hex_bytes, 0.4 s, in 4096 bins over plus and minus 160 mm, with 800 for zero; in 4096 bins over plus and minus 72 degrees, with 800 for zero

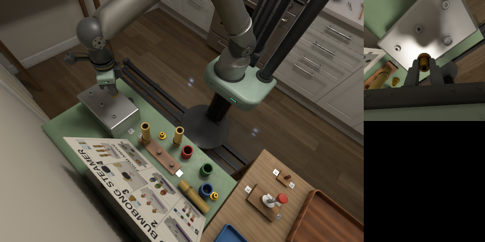R -188 545 418, 1 100 0, -22 0 98, 18. Camera 713, 10 87 49, 99 -11 0

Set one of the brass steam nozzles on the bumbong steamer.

BD99FA8008007FF6F4FFF
